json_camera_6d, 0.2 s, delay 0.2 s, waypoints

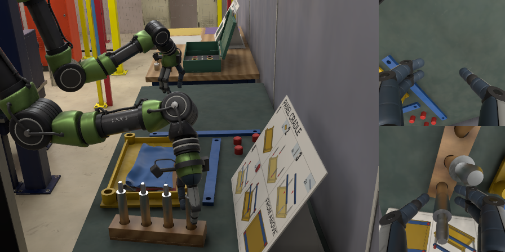R 3 197 1007, 4 91 40, -22 -38 90, 43, tips 0 -30 146, 12 29 147, -12 29 147. L -64 -153 1690, 4 92 40, 61 -34 72, 60, tips 0 39 145, 12 -38 146, -12 -38 147. Base. Camera 668, -4 -91 -40
{"right": {"position": [0.003, 0.197, 1.007], "rotation": [-0.975, 0.126, -0.183, -0.218, -0.384, 0.897], "gripper": 0.043, "thumb": [0.000, -0.030, 0.146], "index": [0.012, 0.029, 0.147], "middle": [-0.012, 0.029, 0.147]}, "left": {"position": [-0.064, -0.153, 1.690], "rotation": [-0.790, -0.216, 0.573, 0.612, -0.336, 0.716], "gripper": 0.060, "thumb": [0.000, 0.039, 0.145], "index": [0.012, -0.038, 0.146], "middle": [-0.012, -0.038, 0.147]}, "base": [0.000, 0.000, 0.000]}

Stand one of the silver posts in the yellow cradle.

{"right": {"position": [0.003, 0.197, 1.007], "rotation": [-0.975, 0.126, -0.183, -0.218, -0.384, 0.897], "gripper": 0.033, "thumb": [0.000, -0.025, 0.146], "index": [0.012, 0.023, 0.147], "middle": [-0.012, 0.024, 0.147]}, "left": {"position": [-0.065, -0.153, 1.689], "rotation": [-0.786, -0.218, 0.578, 0.617, -0.334, 0.712], "gripper": 0.061, "thumb": [0.000, 0.040, 0.146], "index": [0.012, -0.039, 0.146], "middle": [-0.012, -0.039, 0.147]}, "base": [0.000, 0.000, 0.000]}
